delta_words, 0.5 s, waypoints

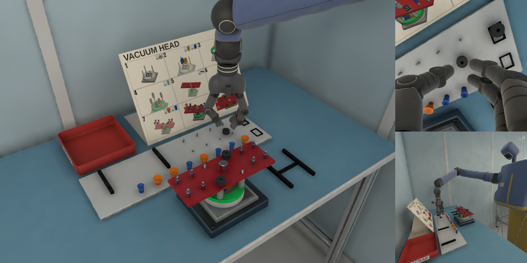R 92 686 912, 3 100 -2, 100 -3 3, 23, tips 0 -24 176, 15 22 178, -15 22 178. Base. Camera 755, 0 63 78, 100 0 0

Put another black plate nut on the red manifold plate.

R down 12 away 4 tipaway 1 ccw 1 open 1t500500500i500500500m500500500 B500500500
